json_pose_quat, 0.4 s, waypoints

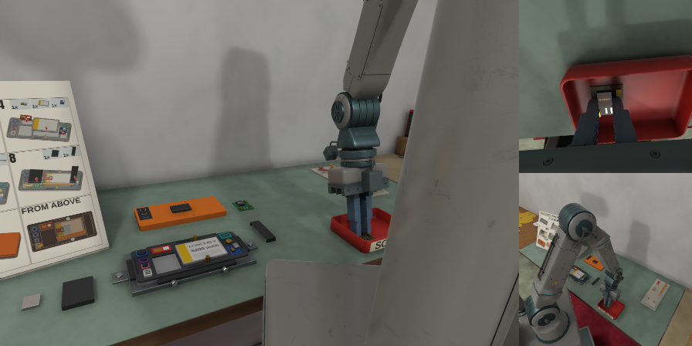R 361 37 22, -23 -13 -96, 49 -87 1, 15. Base. Camera -197 232 325, 94 1 -34, 3 -100 5
{"arm": {"position": [0.361, 0.037, 0.022], "rotation": [0.036, 0.959, 0.249, -0.128], "gripper": 0.015}, "base": [0.000, 0.000, 0.000]}

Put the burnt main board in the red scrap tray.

{"arm": {"position": [0.361, 0.037, 0.021], "rotation": [0.035, 0.959, 0.249, -0.128], "gripper": 0.030}, "base": [0.000, 0.000, 0.001]}
